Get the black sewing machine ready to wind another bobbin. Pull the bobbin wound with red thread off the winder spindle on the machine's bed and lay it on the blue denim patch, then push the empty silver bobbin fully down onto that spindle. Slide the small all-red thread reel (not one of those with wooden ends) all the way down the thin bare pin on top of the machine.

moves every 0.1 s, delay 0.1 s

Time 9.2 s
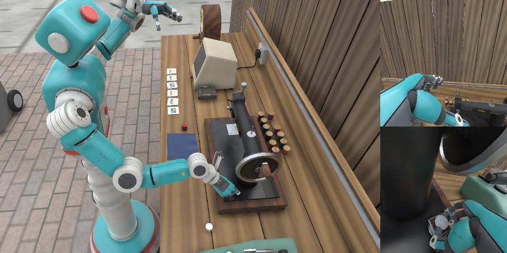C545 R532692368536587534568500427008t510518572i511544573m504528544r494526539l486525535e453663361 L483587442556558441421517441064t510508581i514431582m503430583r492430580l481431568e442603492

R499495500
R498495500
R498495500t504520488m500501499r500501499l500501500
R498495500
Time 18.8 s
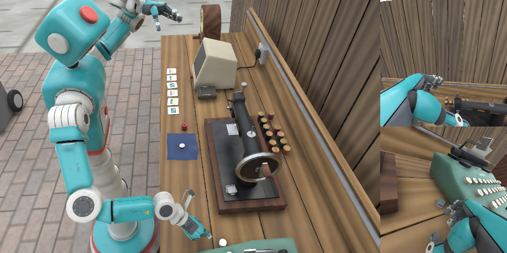C545 R509699338538587532564500423021t510510572i511552572m504529549r494526543l486526539e431658335 L483587442556558441421517441064t510508581i514431582m503430583r492430580l481431568e443605492

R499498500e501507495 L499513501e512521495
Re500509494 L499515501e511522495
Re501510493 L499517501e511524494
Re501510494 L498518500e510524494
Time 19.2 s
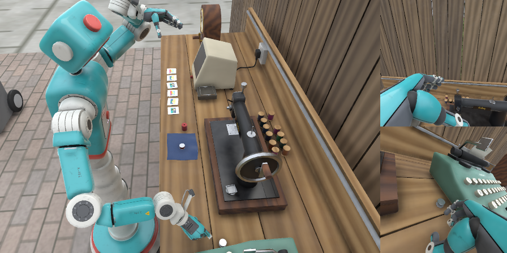C545 R509699338538587532564500423021t510510572i511552572m504529549r494526543l486526539e430660333 L483593442556558441421517441064t510508581i514431582m503430583r492430580l481431568e447611490

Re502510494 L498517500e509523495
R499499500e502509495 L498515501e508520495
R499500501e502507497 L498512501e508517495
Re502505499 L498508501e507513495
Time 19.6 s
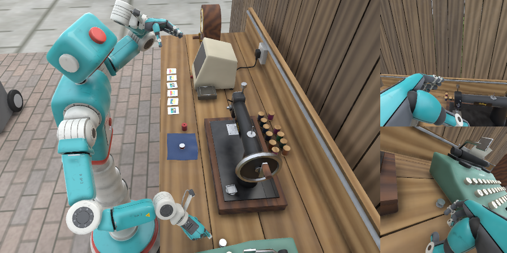C545 R509699338538587532564500423021t510510572i511552572m504529549r494526543l486526539e431664330 L483600442556558441421517441064t510508581i514431582m503430583r492430580l481431568e451620488

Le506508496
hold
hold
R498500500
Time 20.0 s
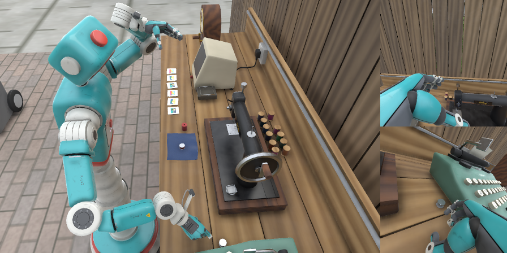C545 R509699338538587532564500423021t510510572i511552572m504529549r494526543l486526539e431665329 L483602442556558441421517441064t510508581i514431582m503430583r492430580l481431568e453624486

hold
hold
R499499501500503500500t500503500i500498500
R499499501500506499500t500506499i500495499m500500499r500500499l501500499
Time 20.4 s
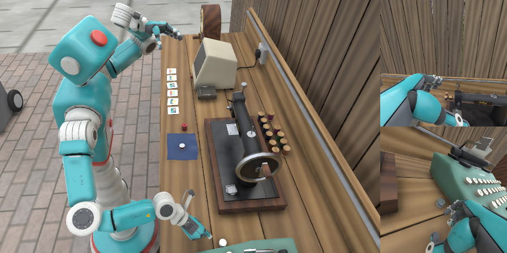C545 R509699338538587532564500423020t510510572i511552572m504529549r494526543l486526539e431665329 L483602442556558441421517441064t510508581i514431582m503430583r492430580l481431568e453624486

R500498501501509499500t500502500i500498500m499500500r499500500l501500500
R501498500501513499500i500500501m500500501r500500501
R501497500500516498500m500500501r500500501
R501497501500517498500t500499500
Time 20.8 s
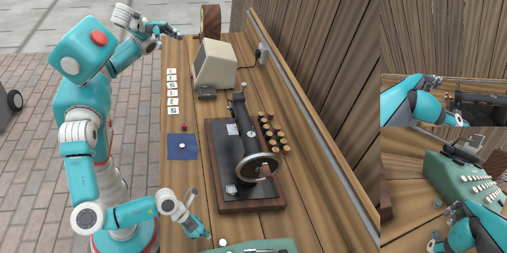C545 R510699338544586526551500414016t510513572i511549573m504529549r494526543l486526539e432668331 L483602442556558441421517441064t510508581i514431582m503430583r492430580l481431568e453624486

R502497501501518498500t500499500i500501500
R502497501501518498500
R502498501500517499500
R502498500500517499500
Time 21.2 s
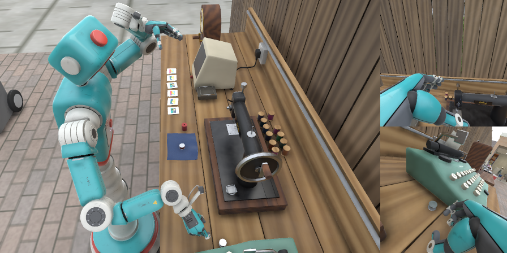C545 R511698338552584514527500404018t510512572i511550573m504529549r494526544l486526539e435673337 L483602442556558441421517441064t510508581i514431582m503430583r492430580l481431568e453624486

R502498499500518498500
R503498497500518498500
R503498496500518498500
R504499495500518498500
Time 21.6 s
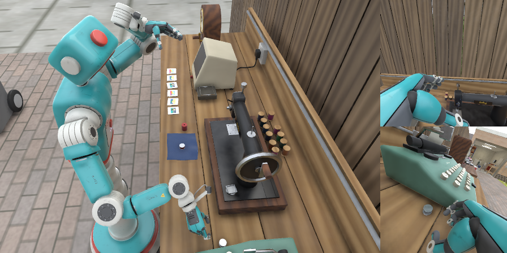C545 R513697336555583500501500400018t510512572i511550573m504529549r494526544l486526539e441676343 L483602442556558441421517441064t510508581i514431582m503430583r492430580l481431568e453624487

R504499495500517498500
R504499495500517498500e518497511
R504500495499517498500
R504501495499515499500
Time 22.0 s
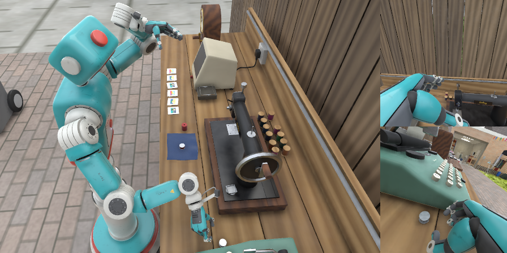C545 R515697334556582486476500403018t510512572i511550573m504529549r494526544l486526539e447677348 L483602442556558441421517441064t510508581i514431582m503430583r492430580l481431568e453624486

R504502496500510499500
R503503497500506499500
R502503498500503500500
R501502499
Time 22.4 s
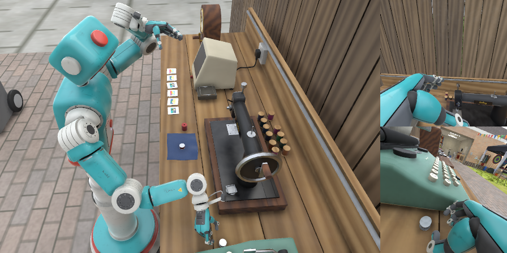C545 R517698332554581478463500407018t510512572i511550573m504529549r494526544l486526539e452675352 L483602442556558441421517441064t510508581i514431582m503430583r492430580l481431568e453624486

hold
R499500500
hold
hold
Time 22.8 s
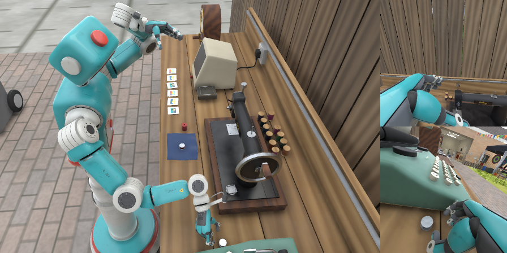C545 R518699331554581478462500407018t510512572i511550573m504529549r494526544l486526539e453675352 L483602442556558441421517441064t510508581i514431582m503430583r492430580l481431568e453624486

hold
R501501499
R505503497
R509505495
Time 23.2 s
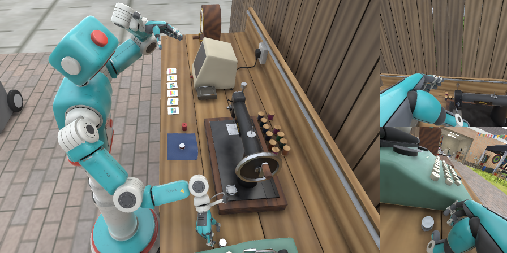C545 R518699331554581478462500407018t510512572i511550573m504529549r494526544l486526539e453675352 L483602442556558441421517441064t510508581i514431582m503430583r492430580l481431568e453624486

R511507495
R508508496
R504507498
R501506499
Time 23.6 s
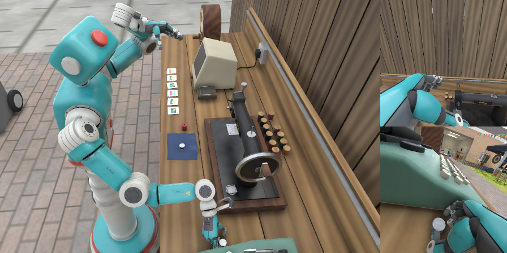C545 R523703329554581478462500407018t510512572i510550573m504529549r494526544l486526539e457672355 L483602443556558441421516441064t510508581i514431582m503430583r492430580l481431568e453624486

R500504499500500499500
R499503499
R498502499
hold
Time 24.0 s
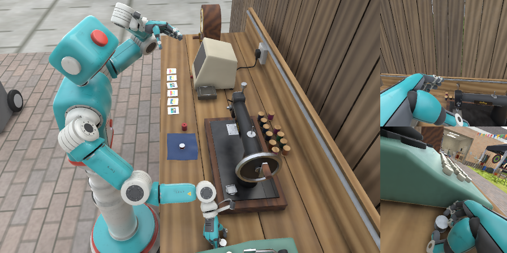C545 R523705329554581477462500407018t510512572i510550573m504529549r494526544l486526539e458672356 L483602443556558441421517441064t510508581i514431582m503430583r492430580l481431568e453624486

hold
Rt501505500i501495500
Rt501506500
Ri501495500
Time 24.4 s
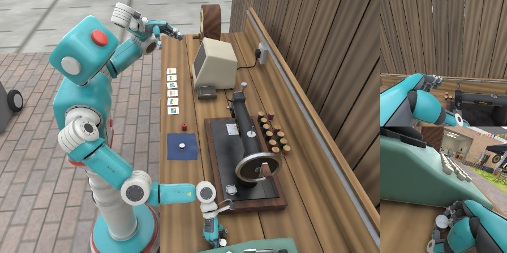C545 R523705329554581478462500407013t511515572i511546573m504529549r494526544l486526539e458672356 L483602442556558441421517441064t510508581i514431582m503430583r492430580l481431568e453624486

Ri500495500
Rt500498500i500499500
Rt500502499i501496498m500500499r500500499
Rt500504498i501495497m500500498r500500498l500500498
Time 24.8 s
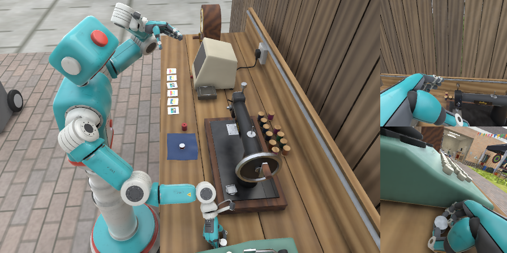C545 R523705329555581478462500407012t511515572i511545573m504529549r494526544l486526539e458672356 L483602442556558441421517441064t510508581i514431582m503430583r492430580l481431568e453624486

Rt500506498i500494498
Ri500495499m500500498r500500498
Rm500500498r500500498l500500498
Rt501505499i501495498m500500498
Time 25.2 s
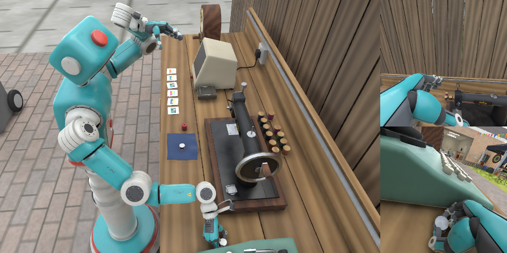C545 R523705329555581478462500407010t511517572i511543573m504529547r494526541l486526537e458672356 L483602442556558441421517441064t510508581i514431582m503430583r492430580l481431568e453624486

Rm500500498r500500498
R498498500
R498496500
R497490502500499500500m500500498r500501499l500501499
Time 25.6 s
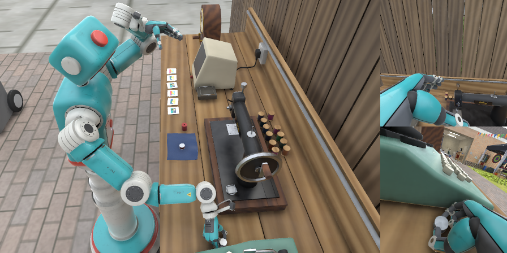C545 R523705329555581478462500407010t511517572i511543573m504529545r494526539l486526536e458672356 L483602442556558441421517441064t510508581i514431582m503430583r492430580l481431568e453624486

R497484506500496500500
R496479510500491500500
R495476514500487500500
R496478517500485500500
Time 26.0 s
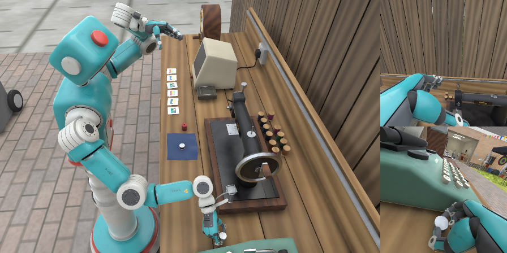C545 R522696333557581484473500404010t511517572i511543573m504529543r494527538l486527535e454674352 L483602442556558441421517441064t510508581i514431582m503430583r492430580l481431568e453624486

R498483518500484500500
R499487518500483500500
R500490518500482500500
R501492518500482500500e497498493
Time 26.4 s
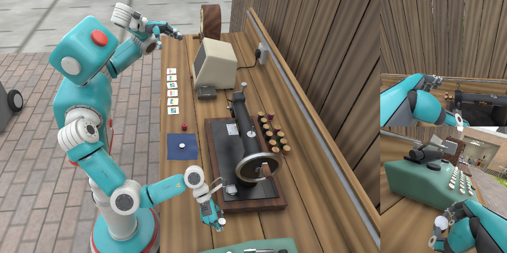C545 R522691340559581497494500400010t511517572i511543573m504529543r494527538l486527535e452675350 L483602442556558441421517441064t510508581i514431582m503430583r492430580l481431568e453624486

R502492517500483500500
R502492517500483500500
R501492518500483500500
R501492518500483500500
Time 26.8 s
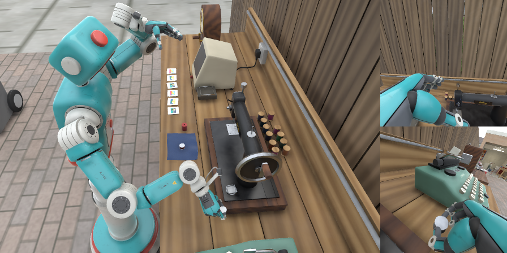C545 R523688348557581511520500402010t511517572i511543573m504529543r494527538l486527535e450674347 L483602442556558441421517441064t510508581i514431582m503430583r492430580l481431568e453624486

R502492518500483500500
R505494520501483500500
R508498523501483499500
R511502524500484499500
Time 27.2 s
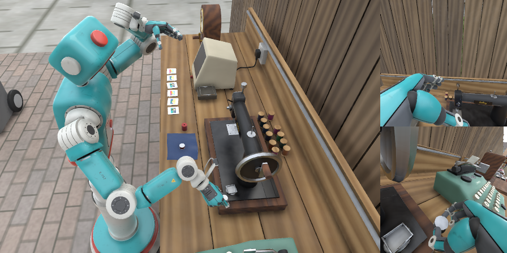C545 R525686356553581526544500410010t511517572i511543573m504529543r494527538l486527535e450673346 L483602442556558441421517441064t510508581i514431582m503430583r492430580l481431568e453624486

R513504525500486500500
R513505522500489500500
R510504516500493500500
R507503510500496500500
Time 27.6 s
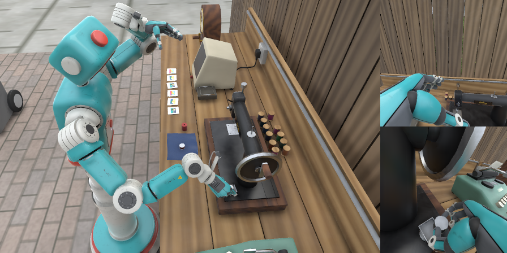C545 R531688366547581535560500420010t511517572i511543573m504529543r494527538l486527535e453673350 L483602442556558441421516441064t510508581i514431582m503430583r492430580l481431568e453624486

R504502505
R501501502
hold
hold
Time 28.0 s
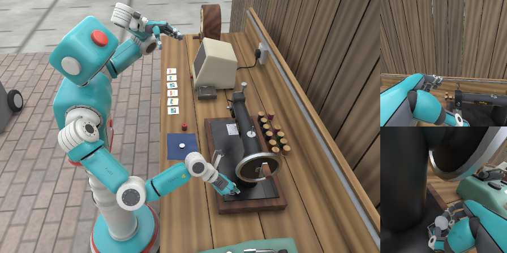C545 R533689368546581536561500421010t511517572i511543573m504529543r494527538l486527535e455673353 L483602442556558441421517441064t510508581i514431582m503430583r492430580l481431568e453624486

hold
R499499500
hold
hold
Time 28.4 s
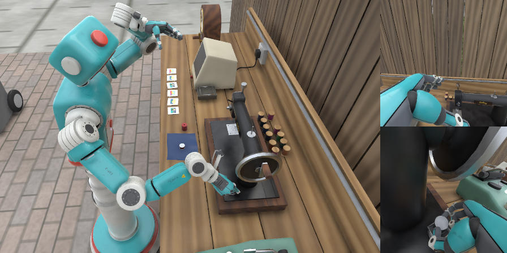C545 R533689368546581536561500421010t511517572i511543573m504529543r494527538l486527535e455673353 L483602442556558441421517441064t510508581i514431582m503430583r492430580l481431568e453624486

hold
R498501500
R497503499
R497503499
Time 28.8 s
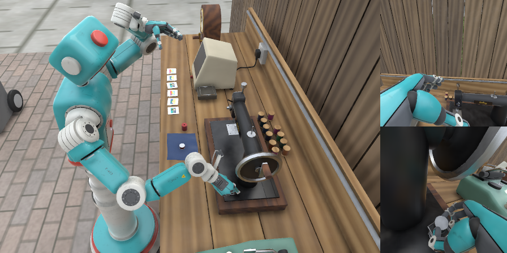C545 R533689368546581536561500421010t511517572i511543573m504529543r494527538l486527535e455673353 L483602442556558441421517441064t510508581i514431582m503430583r492430580l481431568e453624486

R498503500
R499503500
R499503500500499500500
R499501500500493500500
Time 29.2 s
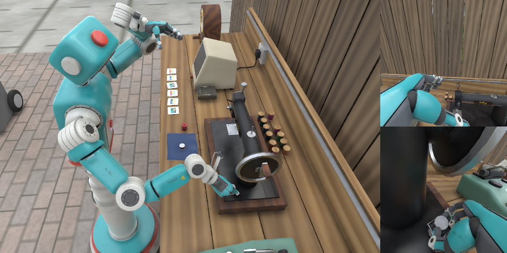C545 R532691368546581536561500421010t511517572i511543573m504529543r494527538l486527535e454674353 L483602442556558441421517441064t510508581i514431582m503430583r492430580l481431568e453624486

R499500500500486500500
R499500500500483500500
R499500500500484500500t500504499i500496498e500491490
R499500500500489500500t500501500i500499500
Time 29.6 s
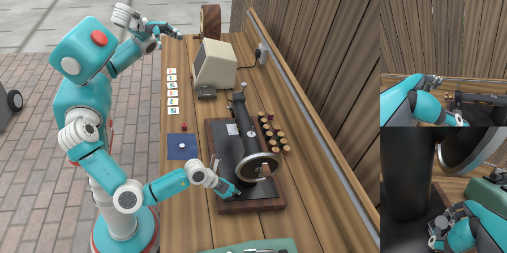C545 R532691368538581544575500434009t512517572i511543573m504529543r494527538l486527535e454672350 L483602442556558441421517441064t510508581i514431582m503430583r492430580l481431568e453624486

Rt500499500i500501500
Rt500497500i500503500
Rt499496500i500504500
hold
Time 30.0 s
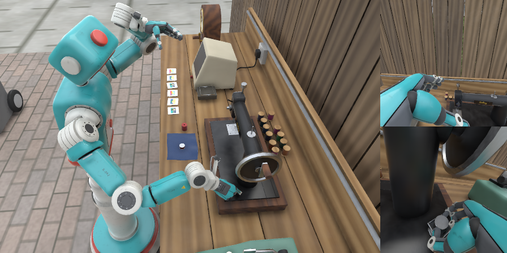C545 R532691368535581547580500440013t512515572i511545573m504529543r494527538l486527535e454671348 L483602442556558441421516441064t510508581i514431582m503430583r492430580l481431568e453624487

Rt499499500m500500502r500500501l500500501
Rm500500504l500499502
R498498500m500500504r500501503
R498494500i499501500m500500504r500500503l500500502
